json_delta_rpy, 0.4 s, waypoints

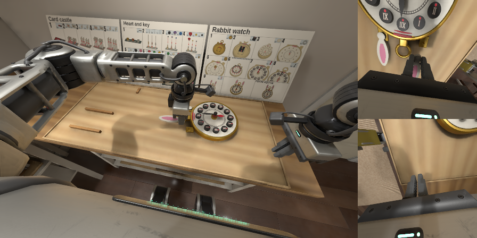R 300 -260 90, 0 0 -100, 100 8 0, 6. L 388 51 66, 0 1 -100, -100 -4 0, 18. Base. Head 10 53. Camera 113 13 438, 59 10 -80, 17 -98 0

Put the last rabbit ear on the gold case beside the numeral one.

{"right": {"position": {"x": 0.1, "y": 0.0, "z": -0.2}, "grip": 0.07}, "left": {"position": {"x": -9.7, "y": -29.4, "z": -18.0}, "rotation": {"roll": -0.4, "pitch": -0.1, "yaw": 2.9}, "grip": 0.00}, "base": {"forward": -0.1, "left": 0.0, "turn_left": 0.0}}
